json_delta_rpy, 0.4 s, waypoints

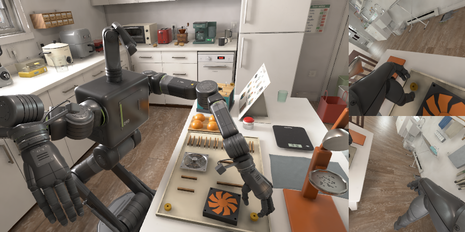R 276 -457 1067, 0 0 -100, 94 -35 0, 96, tips 15 -12 123, 21 106 124, 4 106 125, -13 107 122, -28 104 102. L 648 -88 817, 0 1 -100, -93 37 1, 40, tips 16 -19 124, 24 -74 125, 6 -74 125, -10 -41 65, -21 -39 59. Base. Camera 676 -637 1452, -44 76 -47, 88 47 -6

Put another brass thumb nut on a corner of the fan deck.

{"right": {"position": {"x": 0.0, "y": 0.1, "z": 0.1}}, "left": {"position": {"x": 4.0, "y": 3.8, "z": -43.4}, "rotation": {"roll": -0.3, "pitch": -0.4, "yaw": 0.0}, "thumb": {"thumb_x": 0.4, "thumb_y": 0.2, "thumb_z": 0.0}, "index": {"index_x": 0.0, "index_y": 0.3, "index_z": 0.0}, "ring": {"ring_x": 0.0, "ring_y": 0.0, "ring_z": 0.1}, "little": {"little_x": -0.4, "little_y": 0.0, "little_z": -0.9}}, "base": {"forward": 0.1, "left": -0.1, "turn_left": 0.0}}
